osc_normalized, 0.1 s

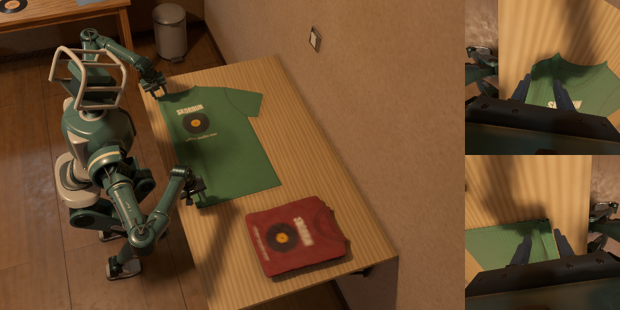R 335 -307 827, 26 0 -97, -97 -1 -26, 45. L 336 309 828, 26 0 -97, 97 1 26, 45. Base. Camera 95 -1263 2387, 23 57 -79, 94 -33 3

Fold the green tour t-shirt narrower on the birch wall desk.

[0.015, -0.002, 0.068, 0.000, 0.038, -0.001, 0.13, 0.013, 0.002, 0.068, 0.007, 0.039, 0.000, 0.13, 0.000, 0.000, 0.000]
